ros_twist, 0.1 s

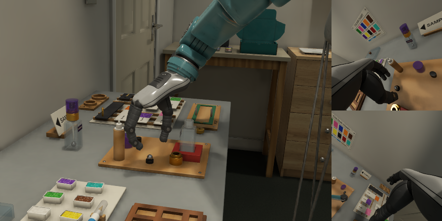R 469 -21 360, 0 0 -100, 100 0 0, 96, tips 15 -12 123, 21 106 124, 4 106 125. L 456 185 60, 0 0 -100, -61 -79 0, 47, tips 15 -16 125, 24 -77 126, 6 -78 126. Camera 223 833 332, 29 -91 -29, -95 -31 4

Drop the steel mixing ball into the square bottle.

right_twist: {linear: {x: 0.000, y: 0.000, z: 0.000}, angular: {x: 0.00, y: 0.00, z: 0.00}}
right_gripper: {position: 0.096}
right_thumb: {thumb_x: 0.000, thumb_y: 0.000, thumb_z: 0.000}
right_index: {index_x: 0.000, index_y: 0.000, index_z: 0.000}
right_middle: {middle_x: 0.000, middle_y: 0.000, middle_z: 0.000}
left_twist: {linear: {x: 0.002, y: 0.006, z: -0.018}, angular: {x: 0.00, y: 0.00, z: 0.00}}
left_gripper: {position: 0.047}
left_thumb: {thumb_x: 0.000, thumb_y: 0.000, thumb_z: 0.000}
left_index: {index_x: 0.000, index_y: 0.000, index_z: 0.000}
left_middle: {middle_x: 0.000, middle_y: 0.000, middle_z: 0.000}
